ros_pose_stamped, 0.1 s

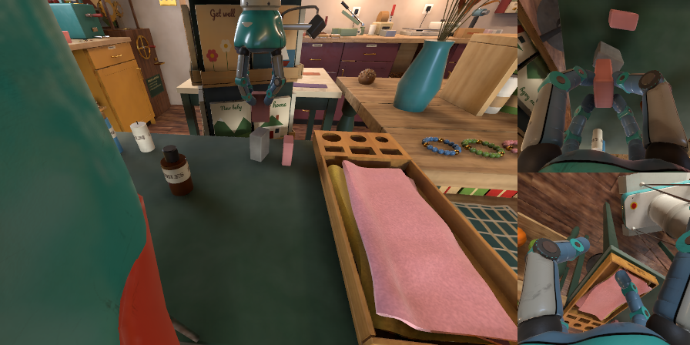R 360 -172 168, 0 1 -100, -57 82 1, 44, tips 0 -29 123, 96 0 109, 0 28 123, -95 0 110. L 367 368 131, 0 0 -100, 11 -99 0, 26, tips 0 20 123, 20 0 123, 0 -20 123, -20 0 123. Base. Head 52 38. Camera 130 68 249, 48 62 -62, 79 -61 0
right_pose: {position: {x: 0.3598, y: -0.1725, z: 0.1680}, orientation: {x: -0.297, y: 0.955, z: 0.007, w: 0.001}}
right_gripper: {position: 0.0441}
right_thumb: {thumb_x: 0.0000, thumb_y: -0.0290, thumb_z: 0.1230}
right_index: {index_x: 0.0960, index_y: 0.0000, index_z: 0.1086}
right_middle: {middle_x: 0.0000, middle_y: 0.0285, middle_z: 0.1229}
right_ring: {ring_x: -0.0951, ring_y: 0.0000, ring_z: 0.1096}
left_pose: {position: {x: 0.3666, y: 0.3680, z: 0.1314}, orientation: {x: 0.998, y: 0.056, z: -0.001, w: 0.001}}
left_gripper: {position: 0.0258}
left_thumb: {thumb_x: 0.0000, thumb_y: 0.0195, thumb_z: 0.1226}
left_index: {index_x: 0.0199, index_y: 0.0000, index_z: 0.1225}
left_middle: {middle_x: 0.0000, middle_y: -0.0197, middle_z: 0.1226}
left_ring: {ring_x: -0.0197, ring_y: 0.0000, ring_z: 0.1226}
base: {forward: 0.0000, left: 0.0000, turn_left: 0.000}
head: {pan: 0.910, tilt: 0.667}

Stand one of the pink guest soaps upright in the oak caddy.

right_pose: {position: {x: 0.3599, y: -0.1720, z: 0.1695}, orientation: {x: -0.298, y: 0.955, z: 0.007, w: 0.002}}
right_gripper: {position: 0.0443}
right_thumb: {thumb_x: 0.0000, thumb_y: -0.0289, thumb_z: 0.1230}
right_index: {index_x: 0.0952, index_y: 0.0000, index_z: 0.1089}
right_middle: {middle_x: 0.0000, middle_y: 0.0288, middle_z: 0.1230}
right_ring: {ring_x: -0.0960, ring_y: 0.0000, ring_z: 0.1089}
left_pose: {position: {x: 0.4008, y: 0.3294, z: 0.1310}, orientation: {x: 0.999, y: 0.047, z: 0.004, w: 0.000}}
left_gripper: {position: 0.0112}
left_thumb: {thumb_x: 0.0000, thumb_y: 0.0068, thumb_z: 0.1164}
left_index: {index_x: 0.0013, index_y: 0.0000, index_z: 0.1134}
left_middle: {middle_x: 0.0000, middle_y: -0.0011, middle_z: 0.1127}
left_ring: {ring_x: -0.0011, ring_y: 0.0000, ring_z: 0.1134}
